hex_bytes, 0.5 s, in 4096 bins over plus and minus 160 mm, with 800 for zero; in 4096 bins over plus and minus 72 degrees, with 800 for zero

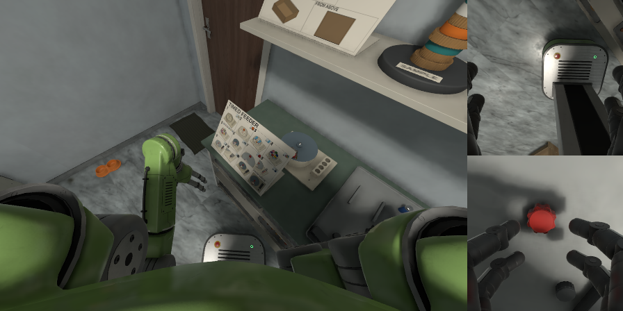R 562 738 30, 0 100 0, -51 0 -86, 47, tips 19 -31 147, 18 31 147, -18 31 146, -18 -30 146. L -195 603 237, 0 100 0, 100 0 -6, 126, tips 18 74 147, 18 -74 147, -18 -74 147, -18 74 147. Base. Camera 784, 0 85 53, 100 0 0

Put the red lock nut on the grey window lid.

8017D68F580380B7F1A0E800800800800800800800800800800800800800800800800800800000800800800800800800800800800800800800800800800
